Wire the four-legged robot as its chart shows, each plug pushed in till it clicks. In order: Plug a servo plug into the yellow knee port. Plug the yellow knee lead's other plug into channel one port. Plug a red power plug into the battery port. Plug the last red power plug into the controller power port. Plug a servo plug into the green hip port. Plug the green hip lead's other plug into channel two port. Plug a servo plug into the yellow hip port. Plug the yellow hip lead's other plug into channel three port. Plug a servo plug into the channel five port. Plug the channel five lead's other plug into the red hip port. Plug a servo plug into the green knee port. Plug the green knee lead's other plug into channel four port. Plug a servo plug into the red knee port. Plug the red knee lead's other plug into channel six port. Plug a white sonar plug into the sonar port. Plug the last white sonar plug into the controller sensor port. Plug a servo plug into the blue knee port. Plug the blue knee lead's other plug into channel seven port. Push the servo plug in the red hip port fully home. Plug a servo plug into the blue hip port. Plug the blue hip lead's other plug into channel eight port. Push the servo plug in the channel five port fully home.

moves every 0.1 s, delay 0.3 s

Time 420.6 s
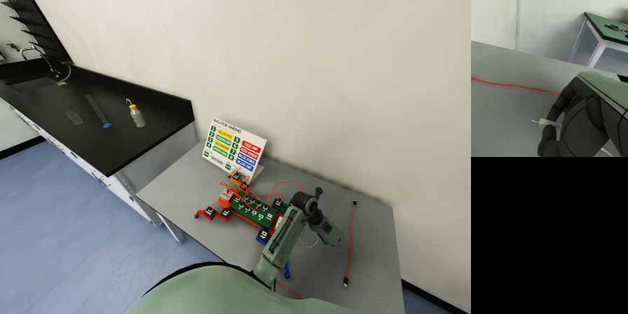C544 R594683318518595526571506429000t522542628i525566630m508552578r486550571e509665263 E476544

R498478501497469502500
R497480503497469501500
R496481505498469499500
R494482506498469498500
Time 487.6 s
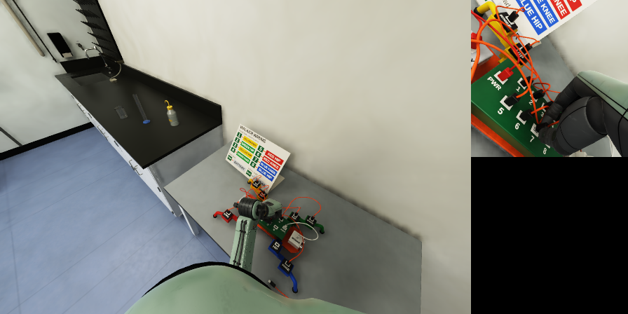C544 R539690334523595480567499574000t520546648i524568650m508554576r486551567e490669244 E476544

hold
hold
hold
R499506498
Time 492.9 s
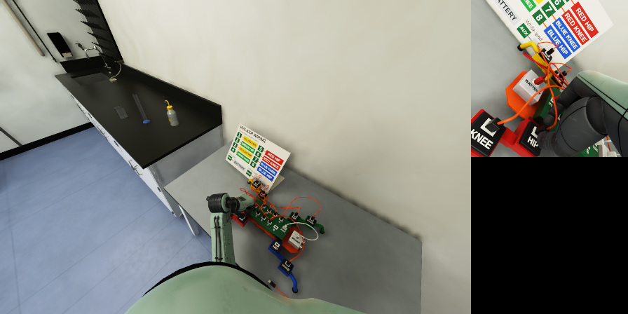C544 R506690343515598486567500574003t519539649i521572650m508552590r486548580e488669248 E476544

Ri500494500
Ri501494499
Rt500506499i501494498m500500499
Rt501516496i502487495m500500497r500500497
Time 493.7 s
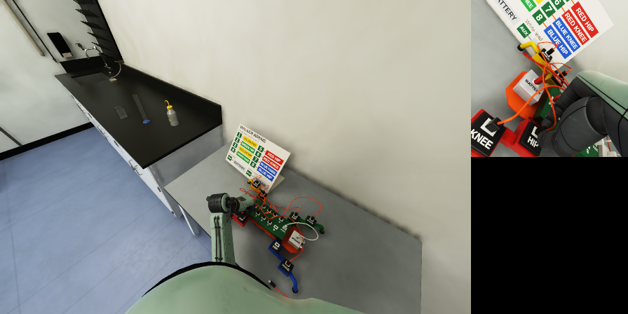C544 R506690343515598486567500574000t519540649i522564650m508552588r486549578e488669248 E476544

Rm500500496r500500497
Rm500500496r500501497
Rm500500496r500501497
hold
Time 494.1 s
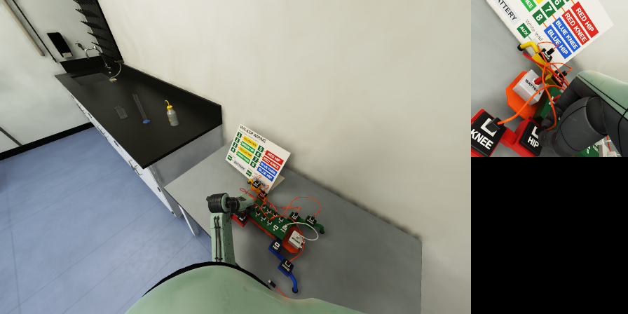C544 R506690343515598486567500574000t519541648i522564650m508552583r486549574e488669247 E476544

Rm500501497r500501497
hold
hold
Rm500501499r500502499
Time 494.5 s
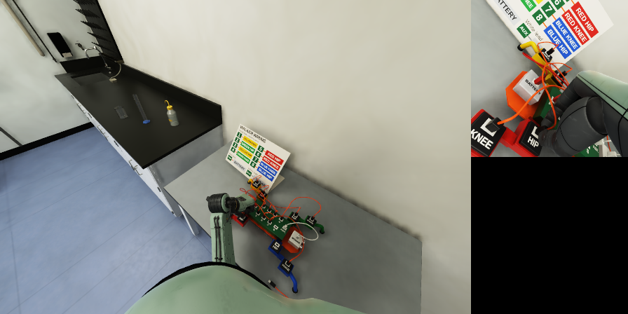C544 R506690343515598486567500574000t519541648i523564650m508552578r486550570e488669247 E476544

hold
R499501500
R499502499
R499504498
R499505498
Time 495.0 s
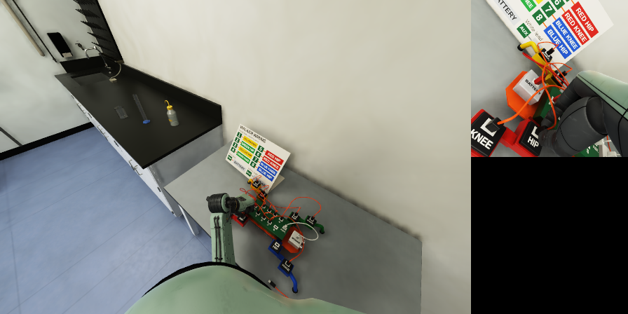C544 R506690343515598486567500574000t519541648i523564650m508554576r486552568e488669247 E476544

R499507498
R499508498
hold
hold
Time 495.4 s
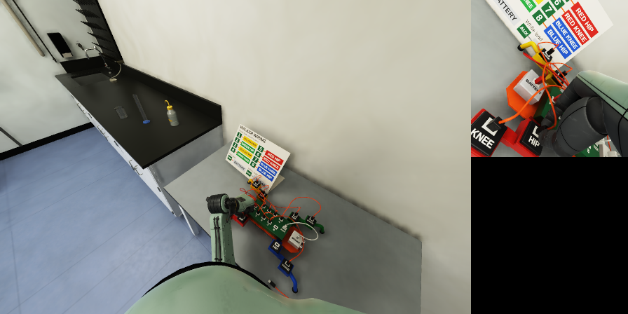C544 R506691343515598487567500574000t518542648i523564650m508554576r486552568e488669247 E476544

R499507498
R499508498
R499509498
hold
R499509498
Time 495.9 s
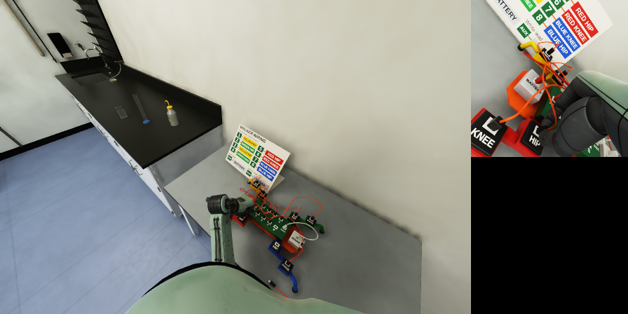C544 R506691343516598487567499574000t518542648i522564650m508554576r486552568e488669247 E476544

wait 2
R500504499499500500500t504520493i504479491m500500501r500499501
R500499500500500500500t503510497i501492496m500499506r500498505
R500499500t502498500i499509500m500500507r500499506
R500498500t502494500i499513500m500499507r500497509
R500490500t502493501i499513500r500498508
R500481500t501494501i499508500m500500503
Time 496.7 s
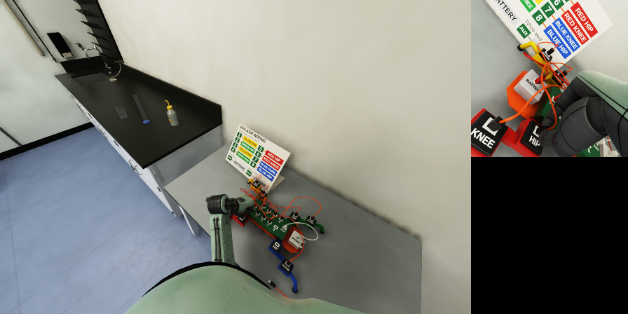C544 R506691342516598487567499574000t518541648i522565650m508553580r486550571e488669246 E476544

R501472500t500498500i499502500m500500503
R502464499501500499500
R504459494505498497500i500499500m500500503
R507458489509496495500
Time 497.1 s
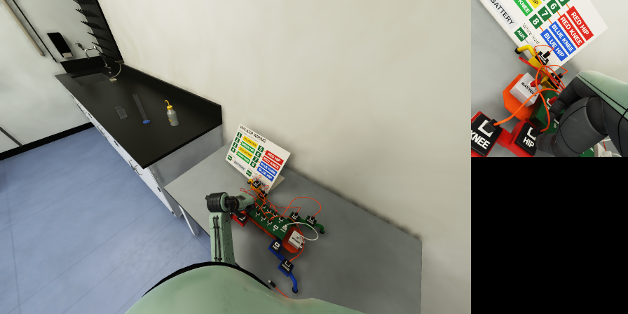C544 R506685342516598488567499574012t520534649i521578650m508553585r486548580e488669248 E476544

R510464485509496495500m500500502
R510473486506497496500
R507486492503498498500
R503496498
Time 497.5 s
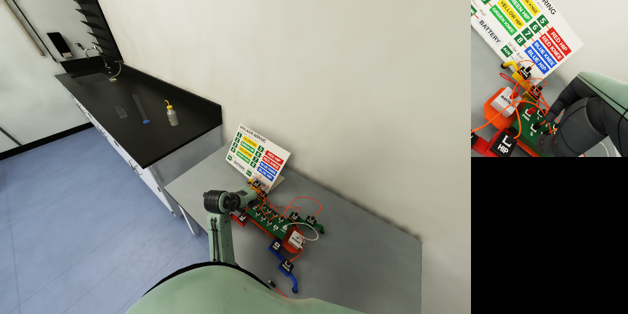C544 R509667339521598498564488576011t520535648i521578650m508553589r486548580e488669250 E476544

hold
hold
hold
Rt499495502i499507502
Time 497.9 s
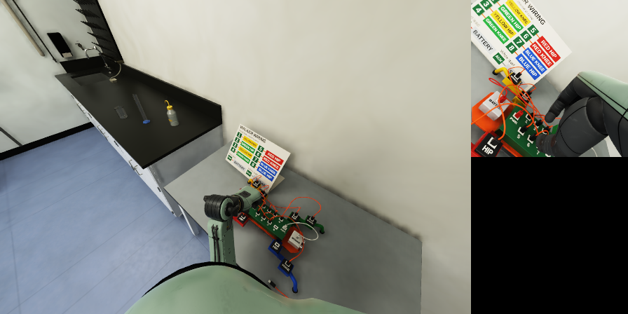C544 R511661337523597503561483577011t520535648i521578650m508552589r486548580e488669247 E476544

Rt499481503i498522503
Rt500468502i499535501
Rt501463498i500535497
Rt501470496i501525495
hold
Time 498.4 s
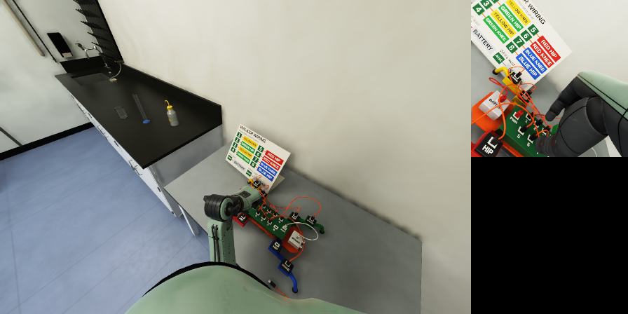C544 R511662337523597502562483577022t519528650i520587652m508553589r486548580e488669247 E476544

hold
hold
hold
hold
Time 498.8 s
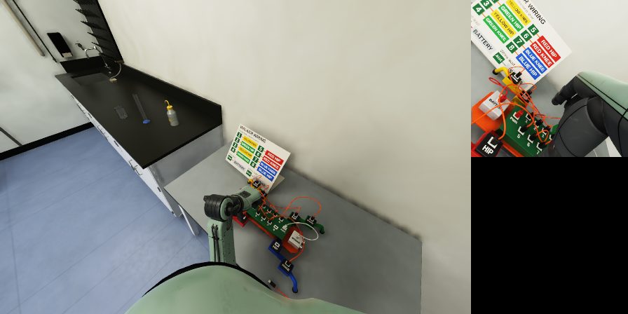C544 R511662337523597502562483577080t520489648i520623649m508553589r486548580e488669247 E476544

R511496505501503501500t500506501i500498500
R523492511501507502500t500510501i500494501
R535489516501511503500t500512501i500492501
R544487519502514503500t499511500i499493499
R551485519503517503500t499510500i499497498
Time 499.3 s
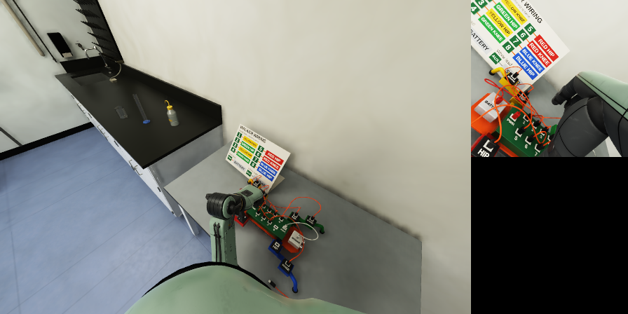C544 R515660338522597502564483575076t520490648i520620650m508553589r486548580e489669249 E476544

R554484516505519503500t500510500i500498498
R556486505506520502500t500509497i500497499
R557488491507521501500t501511490i500493500
R553492475508522500500t502511484i500490495
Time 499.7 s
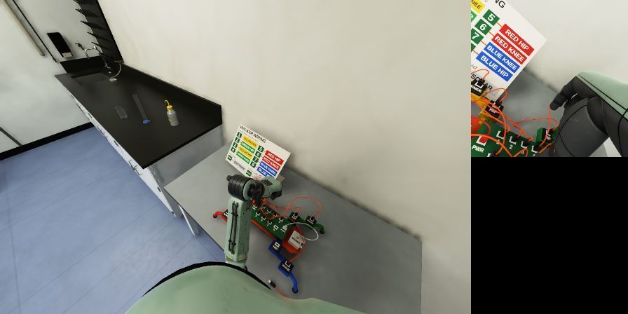C544 R534655346517599501580485558057t519505649i519609650m508553589r486548580e492666264 E476544

R547495463509523499500t501508486i500489490
R542498455509525498500t501505490i501490485
R539500452509525497500t501506495i502492486
R538501452509525497500t501509497i502492491
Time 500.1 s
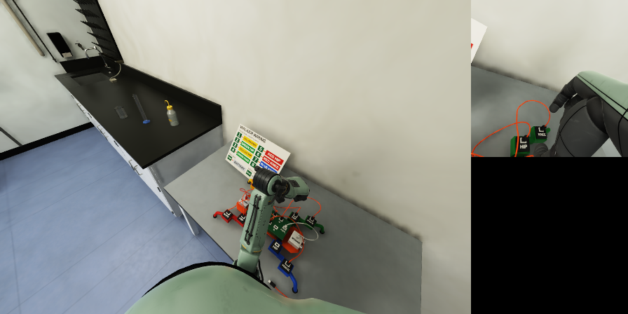C544 R558650339515599507595483527037t521520636i520599647m508553589r486548580e500664271 E476544

R539501451508527498500t501510499i502491496
R539500452508527498500t500506500i501490499
R538501452508527497500t500503500i501494500
R537501452507528497500t500499500i501496500
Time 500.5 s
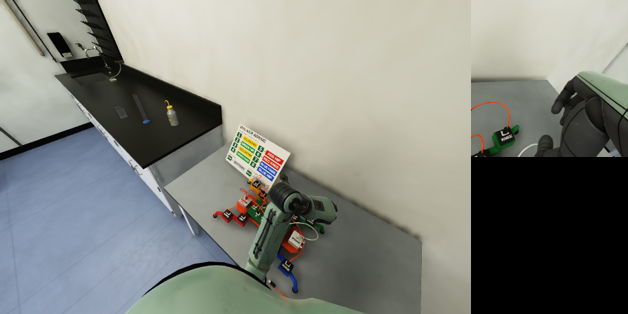C544 R576650319521597514597480488022t522528629i522587631m508553589r486548580e503666263 E476544

R538500452507529496500t500499500i500498500
R538500453507528496500t500501500
R538501453507528496500t500500499i500498499
R538501452506528496500t501505498i501495498m500500498r500500497
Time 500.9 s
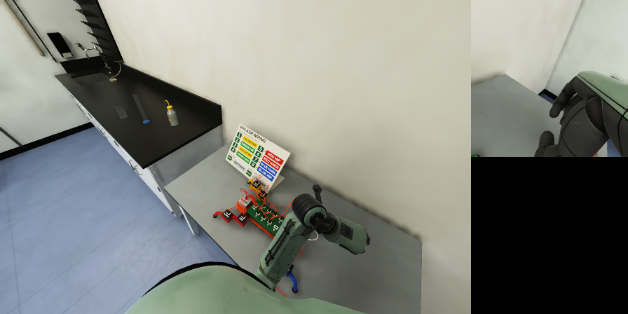C544 R593650298530594516583482447014t522532629i523579631m508553589r486548580e507666259 E476544

R537501453506527496500t500501500i500500499m499500500r500500499
R534506452506528496500t500503499i500498499m500500499r500500499
R530512451506528496500t500500501i500503501m500500501r500500502
R521523451505527496500i500502501
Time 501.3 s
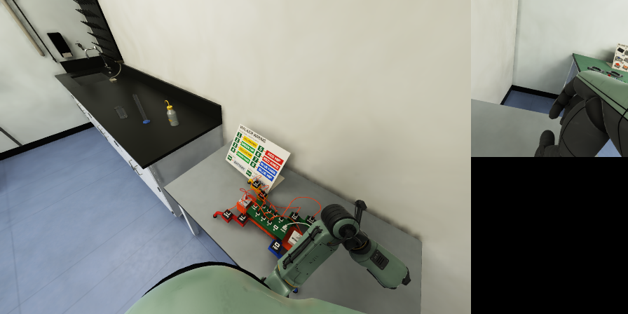C544 R610650277541591511553486416010t523534628i524575629m508553588r486548578e515664258 E476544

R510533452505526496500m500500501r500500501
R499541457505526496500
R491546462505525496500
R487549464504525497500
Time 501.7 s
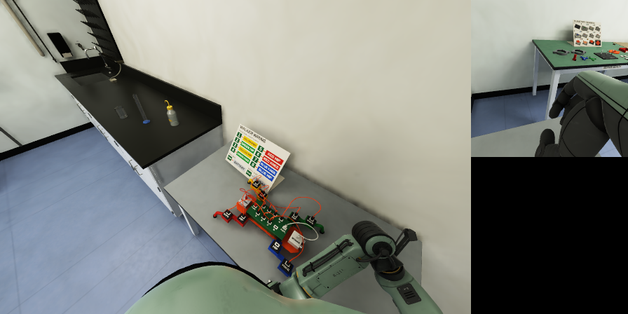C544 R622658255548588502515494401011t523535629i524578630m508553589r486548580e523662256 E476544

R486548465504524498500
R487548466503523498500
R488548466502523499500
R488546467501522501500
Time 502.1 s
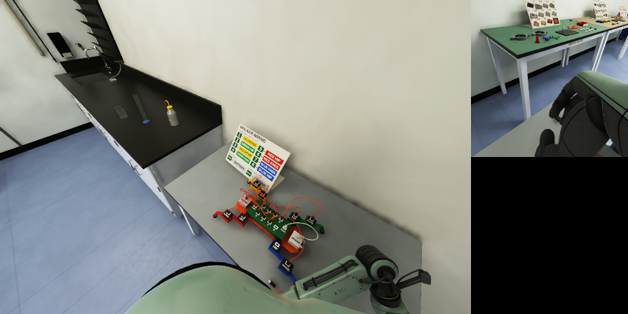C544 R619678237551585489476502403011t523535629i524578630m508553589r486548580e518665250 E476544

R488542469500520502500
R490535475500514503500
R493527481500508503500
R496514489500504502500
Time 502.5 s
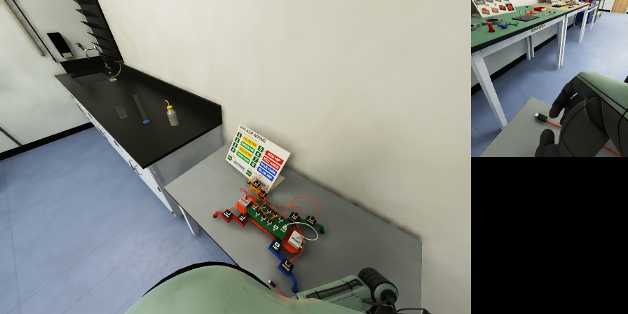C544 R613699221546585475445505416011t523535629i524578630m508553589r486548580e517665246 E476544

hold
hold
hold
R500500500
